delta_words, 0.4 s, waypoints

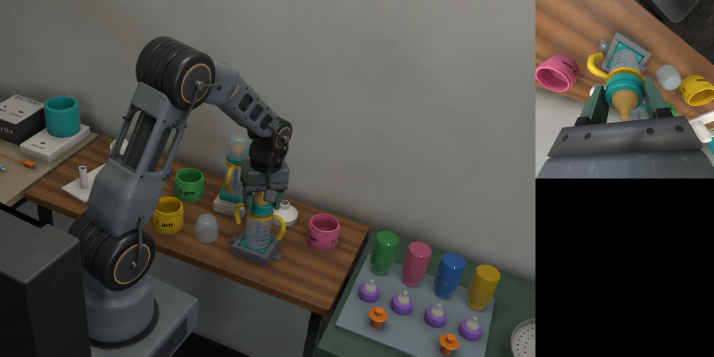R 65 840 1098, 0 100 0, -96 0 -28, 54. Base. Camera 980, 5 58 82, 100 -9 0

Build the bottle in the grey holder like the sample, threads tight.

R down 1 cw 49 close 9 B500500500
